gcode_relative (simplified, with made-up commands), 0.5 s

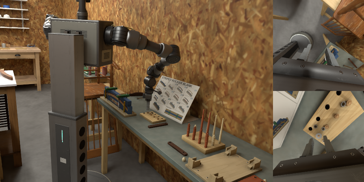R 389 -354 63, 0 0 -100, -96 -27 0, 33. L 447 316 307, 0 0 -100, 95 -32 0, 48. Base. Camera -1223 -903 667, 89 36 -27, 39 -92 5

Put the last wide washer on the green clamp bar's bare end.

T1 G91 G1 X-1.7 Y-1.2 Z-26.0 A-0.5 B-0.4 C-0.5 S30.2
